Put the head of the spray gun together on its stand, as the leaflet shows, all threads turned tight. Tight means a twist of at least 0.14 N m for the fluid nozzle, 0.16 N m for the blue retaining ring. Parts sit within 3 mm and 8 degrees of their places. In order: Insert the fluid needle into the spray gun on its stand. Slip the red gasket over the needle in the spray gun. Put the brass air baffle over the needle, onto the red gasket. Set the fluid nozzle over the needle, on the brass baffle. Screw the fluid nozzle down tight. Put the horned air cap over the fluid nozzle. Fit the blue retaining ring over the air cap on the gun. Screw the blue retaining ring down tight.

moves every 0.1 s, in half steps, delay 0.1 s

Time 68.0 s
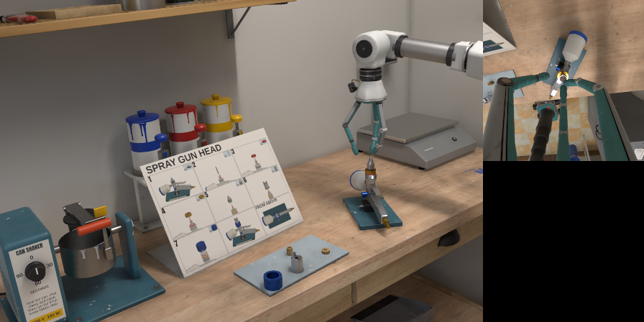C520 R580625602500600500600500496025t500459700i507504700m494504700e652566549

Rt500457500i558534501m448530502
Rt500469498i539523498m460523497
Rt500483498i530517493m469518493
Rt500491498
hold
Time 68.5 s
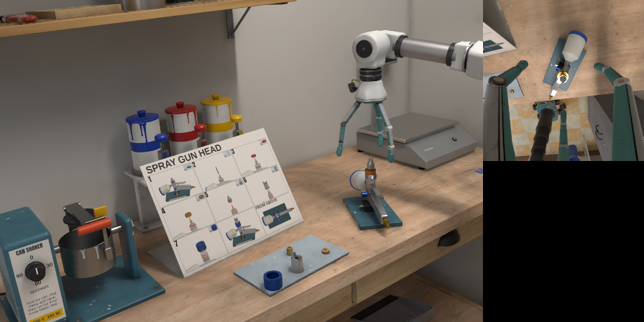C520 R580625602500600500600500496160t500410701i572542703m427542703e652566549

hold
R499500496500482500500t500505500i496498500m504498500
R499502496500464500500t500511500i491495500m509495500e494500501
R499504496500448500500t500511500i491495500m510494500
R499502496500442500500t500511499i492495499m509495499
